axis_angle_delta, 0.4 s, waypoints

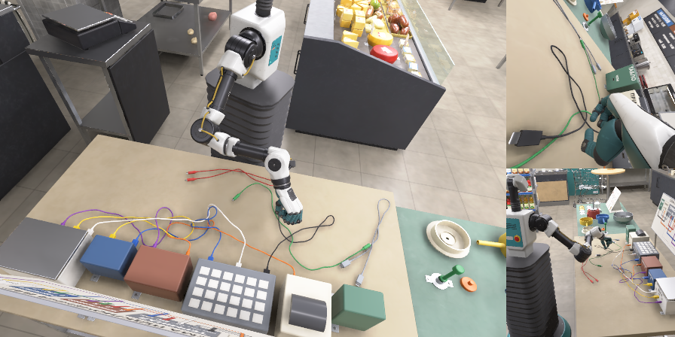R 449 -528 57, -5 -37 -93, 99 -13 0, 6, tips 18 32 106, 18 62 108, 6 44 74, -10 40 66, -21 39 60. Base. Camera 563 -1043 910, -30 59 -75, 85 52 7

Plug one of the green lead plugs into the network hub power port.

position: -0.3 0.1 0.2; rotation: -0.05 -1.00 -0.01 0.1; thumb: 0.0 0.0 0.1; index: -0.1 0.1 0.0; middle: 0.0 0.0 0.1; ring: 0.0 -0.1 0.0; little: 0.0 -0.1 0.0
base: -7.2 0.3 -0.1
